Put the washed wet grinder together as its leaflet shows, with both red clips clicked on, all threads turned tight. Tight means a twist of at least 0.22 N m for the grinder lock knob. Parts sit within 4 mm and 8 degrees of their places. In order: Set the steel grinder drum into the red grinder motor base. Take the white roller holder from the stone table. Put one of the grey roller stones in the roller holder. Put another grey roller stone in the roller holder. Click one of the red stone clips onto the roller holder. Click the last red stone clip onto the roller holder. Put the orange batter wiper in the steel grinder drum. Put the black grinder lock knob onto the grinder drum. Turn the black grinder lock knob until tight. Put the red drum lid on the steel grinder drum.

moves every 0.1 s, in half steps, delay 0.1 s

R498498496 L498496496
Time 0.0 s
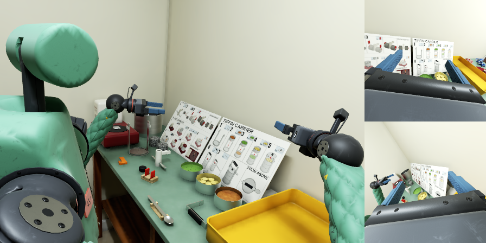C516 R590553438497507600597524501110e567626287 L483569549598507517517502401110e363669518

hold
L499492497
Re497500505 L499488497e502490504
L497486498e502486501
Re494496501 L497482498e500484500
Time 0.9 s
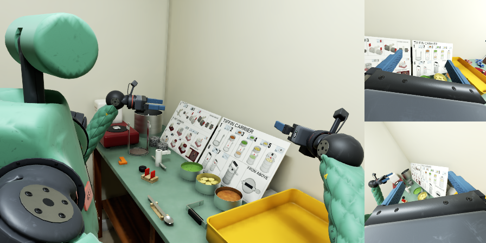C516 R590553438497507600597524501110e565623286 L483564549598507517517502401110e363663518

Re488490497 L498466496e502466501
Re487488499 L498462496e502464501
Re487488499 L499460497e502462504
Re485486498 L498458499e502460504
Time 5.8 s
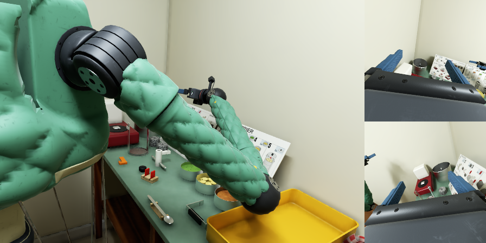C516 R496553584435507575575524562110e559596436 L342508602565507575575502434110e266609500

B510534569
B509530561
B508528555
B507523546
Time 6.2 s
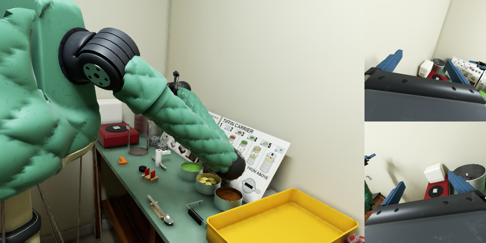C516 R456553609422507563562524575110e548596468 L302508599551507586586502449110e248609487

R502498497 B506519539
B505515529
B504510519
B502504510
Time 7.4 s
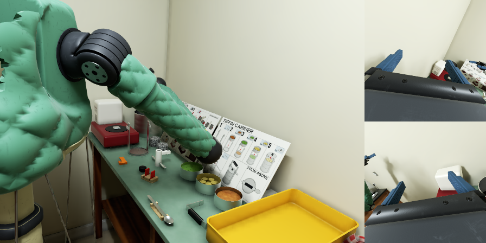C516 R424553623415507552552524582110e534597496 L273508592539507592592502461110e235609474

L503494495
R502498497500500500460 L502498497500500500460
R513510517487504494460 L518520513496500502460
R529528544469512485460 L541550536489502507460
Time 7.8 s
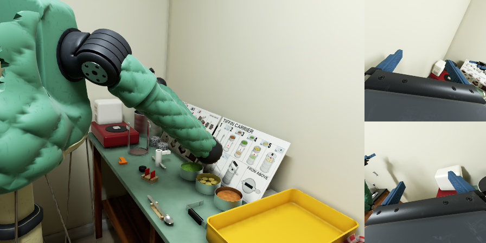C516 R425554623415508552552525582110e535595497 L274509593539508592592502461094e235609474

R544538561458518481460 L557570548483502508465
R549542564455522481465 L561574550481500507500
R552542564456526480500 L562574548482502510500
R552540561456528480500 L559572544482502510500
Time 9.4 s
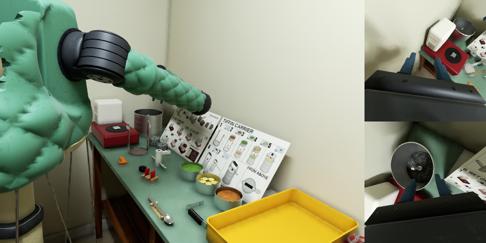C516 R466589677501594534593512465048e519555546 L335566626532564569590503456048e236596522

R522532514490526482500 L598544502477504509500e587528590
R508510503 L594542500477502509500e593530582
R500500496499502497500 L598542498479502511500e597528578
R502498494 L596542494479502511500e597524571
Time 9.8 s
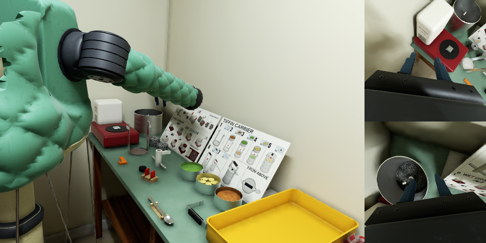C516 R470595681515595527587500450048e514553550 L356577628528577557588502453048e254602540

L595540491477502509500e588510570
L595538491477502509500e562476582
L596536490476502511500e545446594
L595536489476504511500e544436596
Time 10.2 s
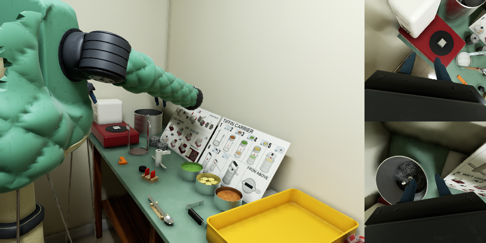C516 R470595681516595527587500450048e513553550 L377587627522588543588501452048e267598557

L593532488477504509500e552444587
L590528485480502509500e559448579
L560516488487500506500e542464553
L523504493e519484522
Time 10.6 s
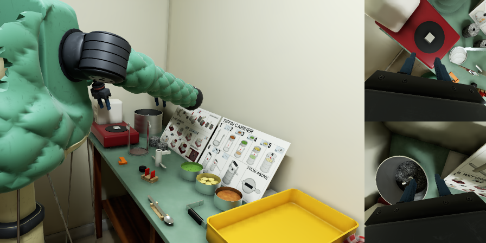C516 R470596681516595527587500450048e513553550 L396594625515595529587501451048e277587572

hold
R498494496
hold
hold
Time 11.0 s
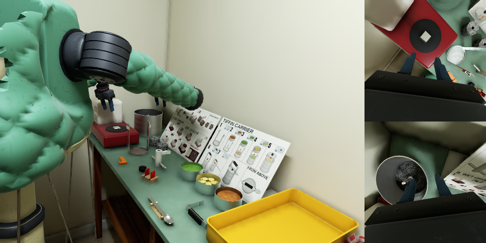C516 R470595681516595527587500450048e514553550 L397595625515595527587500451048e277586572

L504496498
hold
R502496497
hold
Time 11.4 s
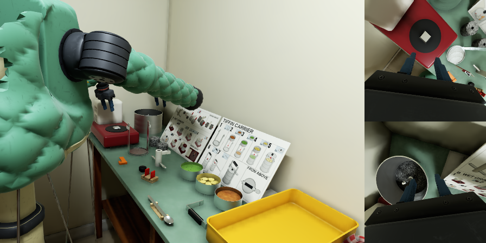C516 R470595681516595527587500450048e514553550 L397595625515595527587500451048e277586572

hold
hold
L501452498500500500488
L503408502e508436548
L511398521e514416561
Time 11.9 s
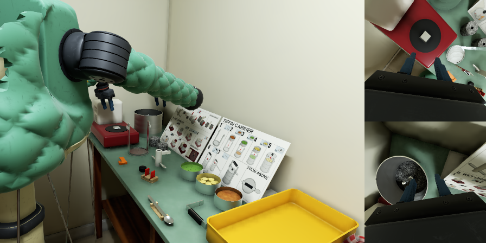C516 R470595681516595527587500450048e514553550 L397588625516595527587500451048e277580577

L519412545e519410564
L531446571e537434554
L537478594498500499500
L541504599498502499500
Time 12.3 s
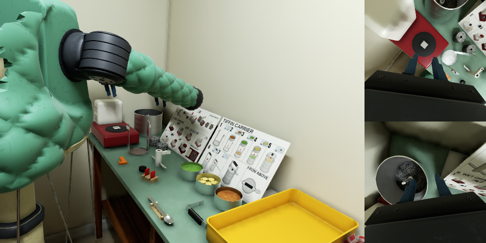C516 R470595681516595527587500450048e514553550 L402574637515595527587500451036e283566588

L542512602
L540520598
L540524598
L540526601
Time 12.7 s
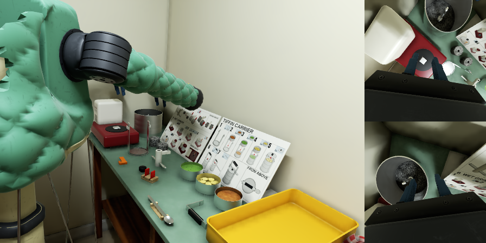C516 R470595681516595527587500450048e514553550 L411578660515595526587499450036e296563593

L541526597
L539530596
L538532597
L538532597
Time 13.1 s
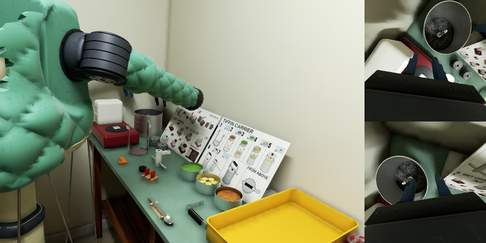C516 R470595681516595527587500450048e514553550 L419584682515595526587499450036e311559597

L539534596
L532542581
L522546559
L511530528
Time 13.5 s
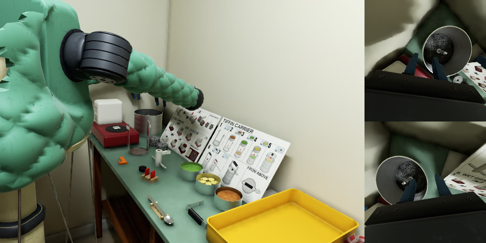C516 R470595681516595527587500450048e514553550 L427593702516595525587499450036e327555600

L503510507
hold
hold
L499498497500500500500
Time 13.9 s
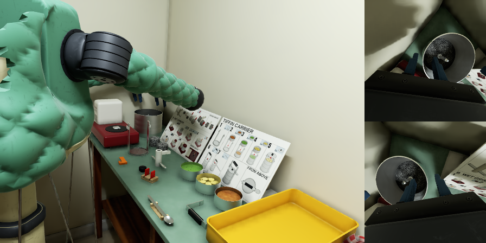C516 R470595681516595527587500450048e514553550 L428596704516595526587500450036e328556600

hold
R499512497500500500486 L501512498500500500497
R496536495 L499536497500500500497e536518492
R494554494 L499554497
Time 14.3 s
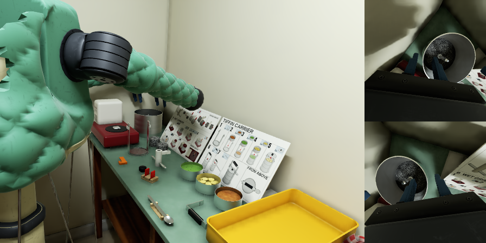C516 R470596681516595527587500450047e514554550 L428597704515595526587500450036e329556600

R493558496 L499560497
R496558495 L498558499
R498558496 L498556496
R499548497 L499548494
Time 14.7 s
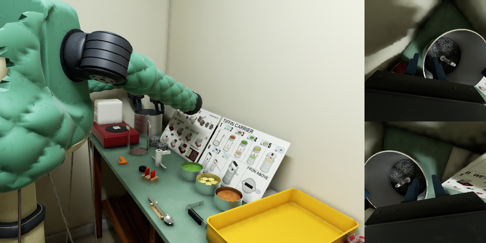C516 R470611680516595527587500450034e512561548 L428612704515595526587500450033e331563597

R498538496 L499536497
R498524496 L499522497
R499510497 L499510497
hold
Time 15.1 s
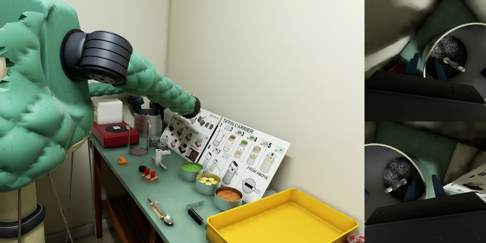C516 R470619680516595527587500450034e511563547 L428619704515595526587500450033e331565596

hold
R497496498499500502466 L499496497500498500467
hold
hold
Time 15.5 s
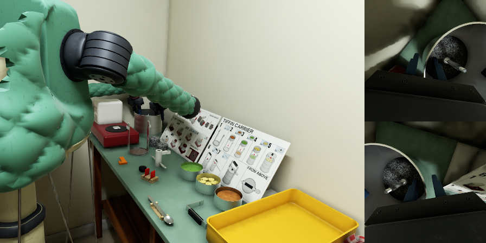C516 R469619680515595526587500450034e510563547 L428619704515595526587500451025e332565596

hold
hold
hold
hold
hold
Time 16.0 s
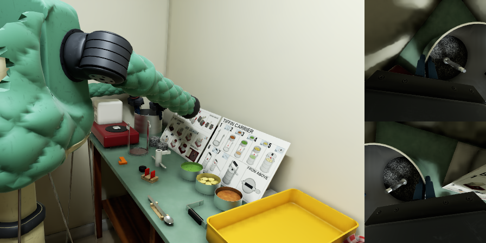C516 R469619680515595526586500450004e510563548 L428619704515595526587500450004e332565596

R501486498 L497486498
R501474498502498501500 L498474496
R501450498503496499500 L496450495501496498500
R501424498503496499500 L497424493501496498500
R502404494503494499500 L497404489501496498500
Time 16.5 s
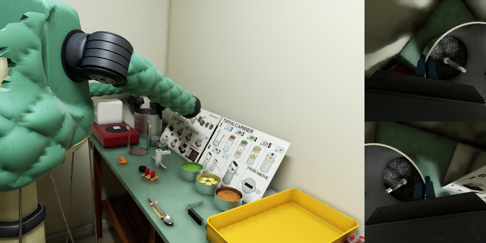C516 R470615681515595526587500451005e513560548 L428615704515595526588500452005e329563597

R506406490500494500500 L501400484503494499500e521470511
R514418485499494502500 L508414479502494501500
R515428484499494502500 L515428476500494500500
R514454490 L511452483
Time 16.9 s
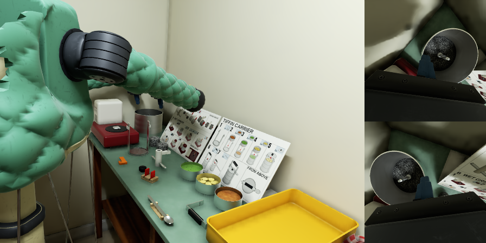C516 R472595678514595528589500455000e518553547 L429595700514595528589500455000e327558599

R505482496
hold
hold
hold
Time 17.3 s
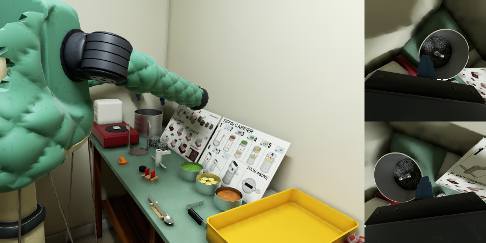C516 R473592678513595527590500456000e519552547 L430592699514595528590500456000e327557600

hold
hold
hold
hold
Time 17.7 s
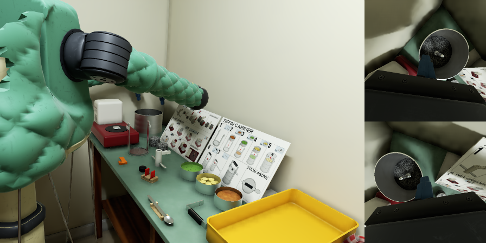C516 R473591677513595528590500456000e519552547 L430592699514595528590500456000e327557600

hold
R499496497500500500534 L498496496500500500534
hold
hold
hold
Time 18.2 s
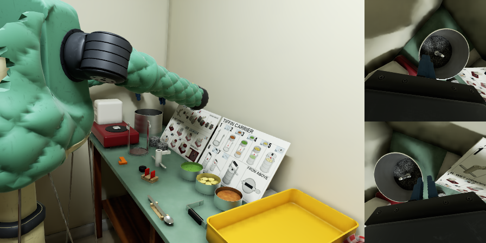C516 R473591677513595527590500456033e519552547 L430592699514595528590500456008e327557599

hold
hold
R497498498 L498498499
R492516505500502500500 L497516508500502500500
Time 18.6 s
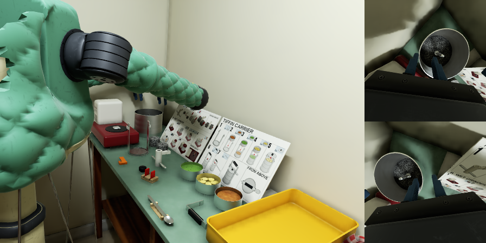C516 R473592677513595527590500456034e519552547 L429592699514595528590500456034e327557599

R486540510500504500500 L494538520500504500500
R485554512501506498500 L491552525500506500500
R485558512501506498500 L492556524500506500500
R490558508501506498500 L494556513501506498500
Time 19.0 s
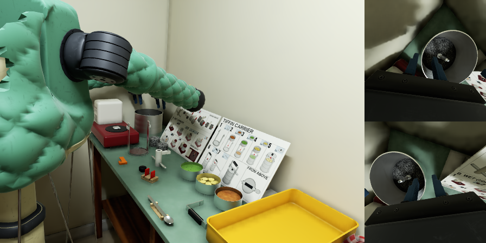C516 R470603680514595527588500453034e514556549 L428603704515595527588500453034e330559599

R496556500501506498500 L497554505503506499500
R500552496 L497552498
R498550496 L500550496
R499540497 L499544497
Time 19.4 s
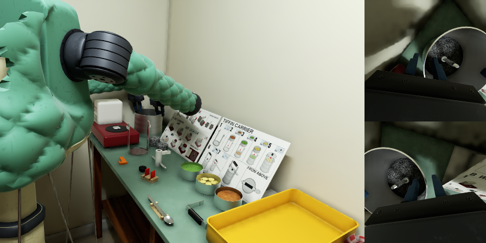C516 R470615681516595527587499450034e511561548 L428615705515595527587500450034e331563597

R499534497 L498534499500500500500
R498520499 L499518497
L499504497
hold
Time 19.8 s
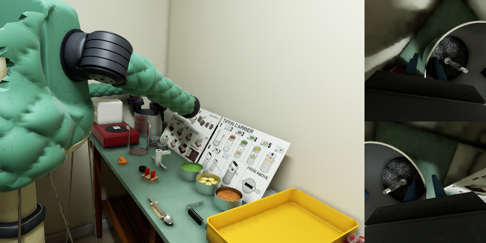C516 R470620681516595527587500450034e510563548 L428620705515595527587500450034e332565596

R500494496500500500466 L498496496500500500466
hold
hold
hold
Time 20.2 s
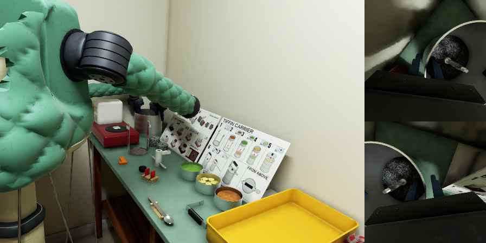C516 R470620681516595527587500450007e510563548 L428620705515595527587500450005e332565596

hold
hold
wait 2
R501490498 L497488498
R501482498 L497480498
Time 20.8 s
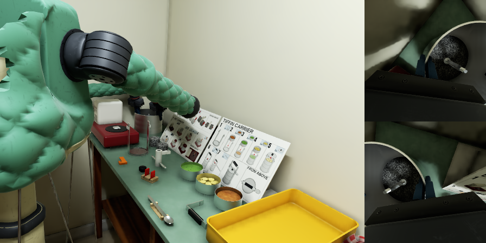C516 R470620681516595527586500450004e510563548 L428620705515595527587500451004e332565596

R501472498 L497470498
R500460496 L497460498
R500456496 L497454498
R499460494 L495458497
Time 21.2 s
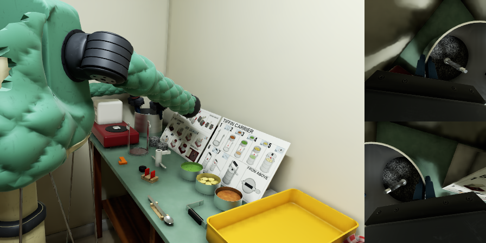C516 R470617681516595526586499450004e511561548 L428618705515595526587500451004e331563597

R499464494 L497468498
hold
hold
hold
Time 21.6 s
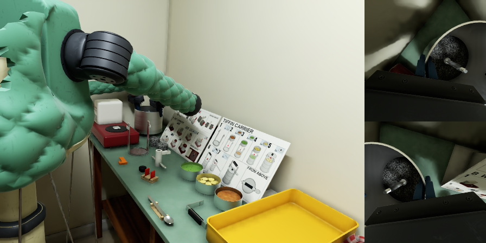C516 R470614680516595526586499449004e512560548 L428615704515595526587500451004e330563597

R499474497 L496476500
R499462497 L496464500
R499442497 L496444500e532482506
R500426496 L496428495
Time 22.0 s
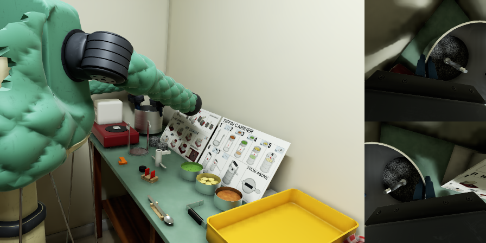C516 R470611681516595526586499449004e512558549 L428612705515595526587500451004e330562598

R504412490502494501500 L495414485503496499500
R505406484502488501500 L494406475503492499500
R505410470502486501500 L493412455502490501500
R502422456502484501500 L489424439500488500500
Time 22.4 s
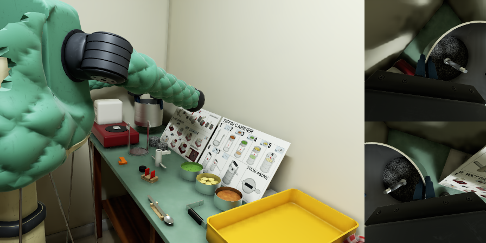C516 R470596679515595527589499453004e518552547 L428597701514595527589500455004e324558599

R495442445502484501500 L481444424500488500500
R486456437502484501500 L472460416502486501500
R479470432502484501500 L466474412500486500500e462526485
R474476432503484499500 L462482410500488500500e461530483
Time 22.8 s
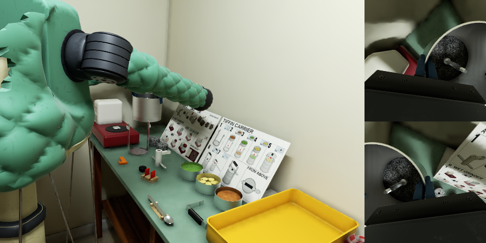C516 R468588667512595528593500463004e527552541 L424588684511595529594500465004e313562597

R469482433503484499500 L457484414500488500500e460528482
R465484435502484501500 L454486415500488500500
R457486440502482501500 L446488417500486500500
R451486446502484501500 L442490423500486500500
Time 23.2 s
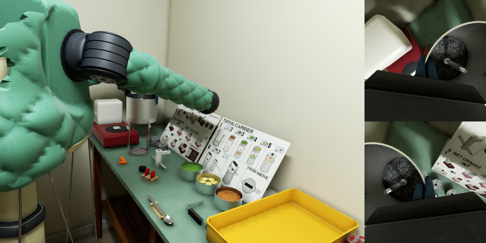C516 R461587653509595529596499473004e532554535 L415587665508595530597500475004e300568591

R442488454502484501500 L432492431500488500500
R435488461502484501500 L427490440500488500500
R429488467502484501500e472520515 L423492447500488500500
R427490470502484501500e467522519 L420494450500488500500
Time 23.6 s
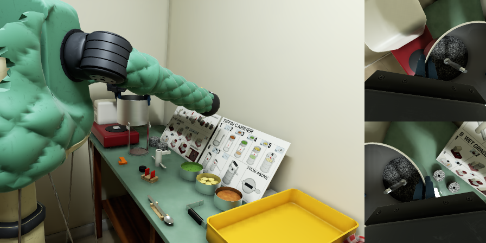C516 R448587644506595530599499484004e529557536 L401588651505595530599499485004e285572585

R424494474e465518523 L420490459502492501500
R426496475e462518523 L422492470
R445496482e468512520 L441492482
R464496487e475506517 L459494486
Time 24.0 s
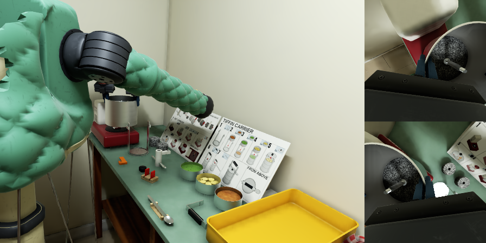C516 R432589639504595530599500488004e523561540 L385589644503595531600500490004e270572578

R487490494e486500510 L484490492
hold
hold
hold
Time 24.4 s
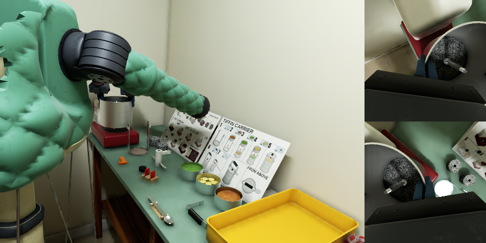C516 R429590638504595530599500489004e522561541 L382590643503595531600500491004e268572577

R500494500 L494494501
R497502505 L492502505
R497510505 L494508506
R502510501 L499510502
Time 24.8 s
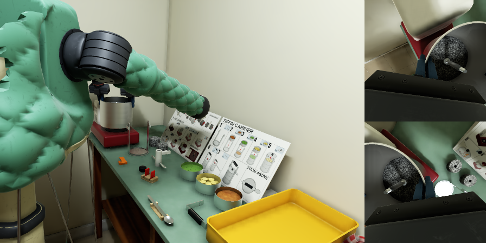C516 R428592639504595530599500489004e521562541 L381592644503595531600500491004e268573577

R504508498 L501508498
R505504496 L500502496
L500494496
R504494498
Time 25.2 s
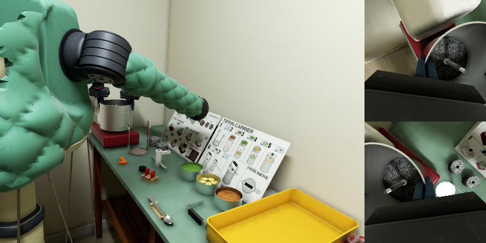C516 R428595639504595531599500489004e521563540 L381596644503595531600500491004e267574576

R504494498500498500500
hold
R504500500500498500524 L500500500498502499524
hold
